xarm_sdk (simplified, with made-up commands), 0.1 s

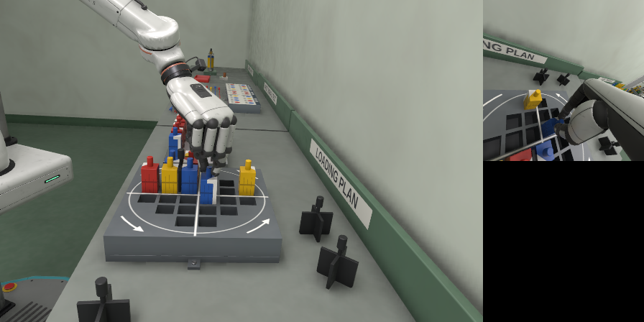R 626 141 147, 3 -2 -100, 95 -30 3, 3, tips 21 47 177, 23 79 179, 9 64 89, -14 61 79, -31 60 72. Camera 907 -492 443, -29 88 -37, 94 34 7
arm.set_servo_cartesian([625.5, 140.6, 147.4, 178.0, 0.5, 72.7])
arm.set_gripper_position(17)
arm.move_thumb(21.4, 47.4, 176.9)
arm.move_index(23.0, 79.0, 179.0)
arm.move_middle(9.4, 64.0, 89.1)
arm.move_ring(-14.1, 60.9, 79.4)
arm.move_little(-31.4, 59.8, 72.1)

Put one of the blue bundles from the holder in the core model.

arm.set_servo_cartesian([625.0, 140.7, 151.5, 178.1, 0.5, 72.7])
arm.set_gripper_position(26)
arm.move_thumb(21.9, 46.5, 176.9)
arm.move_index(23.0, 80.1, 178.7)
arm.move_middle(9.3, 63.9, 88.9)
arm.move_ring(-14.3, 61.2, 79.1)
arm.move_little(-30.9, 59.8, 72.2)
